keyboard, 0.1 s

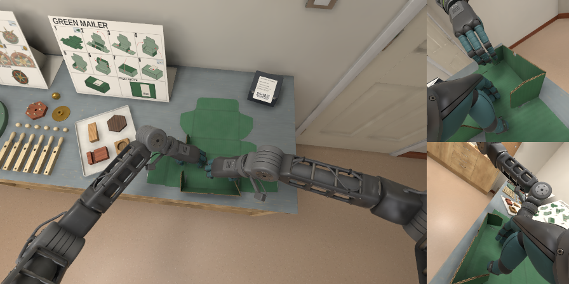R 28 707 148, -2 100 1, -98 -2 18, 51, tips 16 15 124, 21 80 125, 4 80 126, -13 81 121. L -88 779 213, -2 100 -3, -100 -2 6, 53, tips 15 -13 125, 21 -80 125, 4 -82 125, -12 -81 122. Base. Head 0 69. Camera 1617, 0 93 36, 100 0 0

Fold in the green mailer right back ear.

R> d16 r3 w14 i1 e2 j4 L> z3
